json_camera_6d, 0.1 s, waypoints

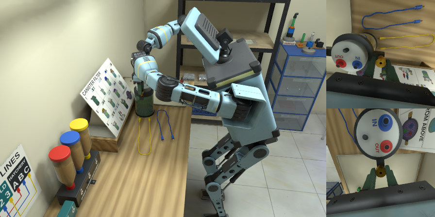R -112 -198 1617, 0 82 57, -100 4 -5, 26. L -130 -103 1479, 0 82 58, -23 56 -80, 27. Base. Camera 977, 0 -82 -57
{"right": {"position": [-0.112, -0.198, 1.617], "rotation": [0.057, 0.574, -0.817, -0.998, 0.035, -0.045], "gripper": 0.026}, "left": {"position": [-0.130, -0.103, 1.479], "rotation": [0.974, 0.131, -0.184, -0.226, 0.561, -0.796], "gripper": 0.027}, "base": [0.000, 0.000, 0.000]}

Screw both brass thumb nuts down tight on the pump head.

{"right": {"position": [-0.113, -0.196, 1.618], "rotation": [-0.206, 0.562, -0.801, -0.978, -0.119, 0.169], "gripper": 0.014}, "left": {"position": [-0.131, -0.102, 1.480], "rotation": [0.882, 0.271, -0.385, -0.471, 0.508, -0.721], "gripper": 0.014}, "base": [0.000, 0.000, 0.000]}
